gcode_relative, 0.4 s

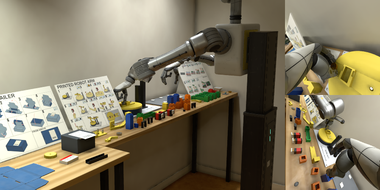R 528 -87 192, 0 0 -100, 74 67 0, 53, tips 13 16 134, 26 85 136, 7 85 136, -11 44 71. L 704 240 86, 1 -2 -100, -59 -81 1, 26, tips 15 -30 134, 26 -72 135, 6 -72 135, -11 -45 67. Base. Camera -758 2057 604, 57 -80 -20, -82 -58 0

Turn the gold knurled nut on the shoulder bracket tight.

T1 G91 G1 X0.1 Y-0.7 Z-0.1 A0.0 B0.0 C0.0 S53.2
T2 G91 G1 X-0.5 Y-0.9 Z0.2 A0.0 B0.2 C8.7 S4.6
T2 M100 (thumb) 1.1 -13.8 -3.6
T2 M100 (index) -1.1 7.6 -2.1
T2 M100 (middle) 0.3 6.7 -2.5
T2 M100 (ring) 0.0 0.8 -1.8
